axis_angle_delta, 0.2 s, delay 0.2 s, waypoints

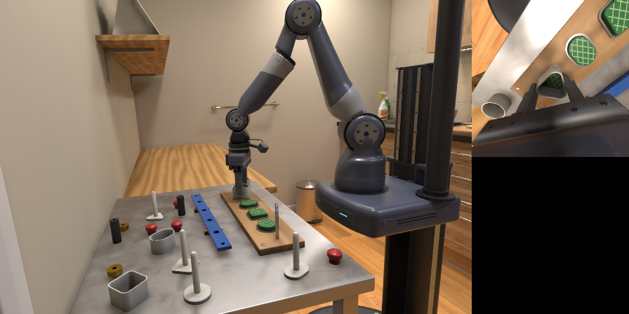R 394 -147 53, 0 0 -100, 51 86 0, 52. Base. Camera 644 725 342, -26 -95 -20, -96 27 -6

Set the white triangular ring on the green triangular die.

position: 0.1 0.0 -0.3; gripper: 4.2
base: 0.0 0.0 0.0
